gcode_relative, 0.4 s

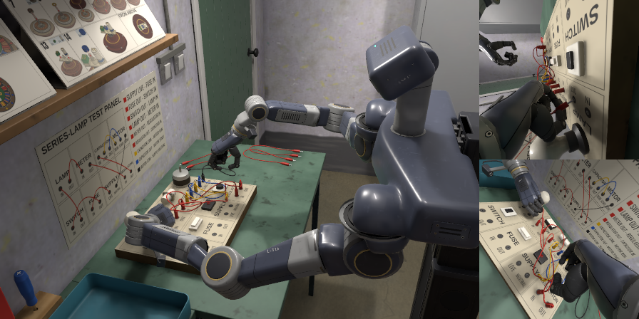R 552 -262 159, 0 0 -100, 92 38 0, 10, tips 17 29 106, 18 65 108, 6 44 74, -10 40 66, -21 39 59. L 713 -36 64, 67 -40 -62, 51 86 0, 0, tips 17 -36 105, 19 -56 107, 7 -45 63, -10 -43 56, -22 -42 51. Base. Camera 116 839 874, 29 -82 -50, -95 -30 -5

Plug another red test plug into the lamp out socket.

T1 G91 G1 X0.0 Y0.0 Z0.0 A0.0 B0.0 C0.0 S10.4
T2 G91 G1 X0.1 Y-0.2 Z-3.8
